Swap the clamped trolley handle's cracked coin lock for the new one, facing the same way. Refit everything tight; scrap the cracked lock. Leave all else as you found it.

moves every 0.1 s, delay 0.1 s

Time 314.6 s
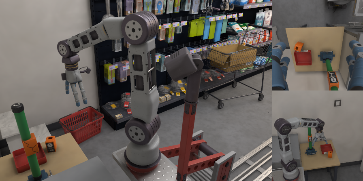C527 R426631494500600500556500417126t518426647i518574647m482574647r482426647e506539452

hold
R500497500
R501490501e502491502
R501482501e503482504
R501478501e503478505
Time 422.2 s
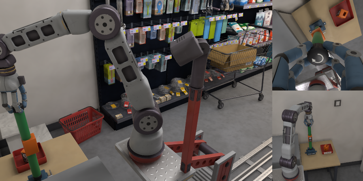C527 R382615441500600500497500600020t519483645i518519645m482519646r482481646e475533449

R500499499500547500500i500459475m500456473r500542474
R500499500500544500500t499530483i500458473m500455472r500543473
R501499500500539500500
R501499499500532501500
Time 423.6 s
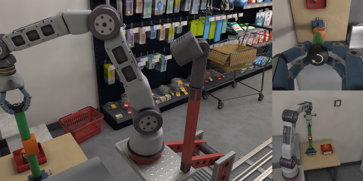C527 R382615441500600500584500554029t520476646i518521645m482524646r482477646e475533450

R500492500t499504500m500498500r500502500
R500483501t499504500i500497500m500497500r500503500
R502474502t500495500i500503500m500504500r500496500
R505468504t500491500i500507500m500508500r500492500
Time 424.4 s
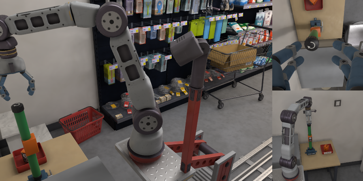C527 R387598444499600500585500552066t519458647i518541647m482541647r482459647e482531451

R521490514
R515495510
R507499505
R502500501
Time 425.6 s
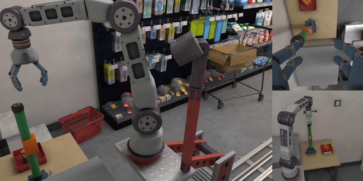C527 R397593450500600500585500552069t519457647i518542647m482543647r482457647e492528453

done
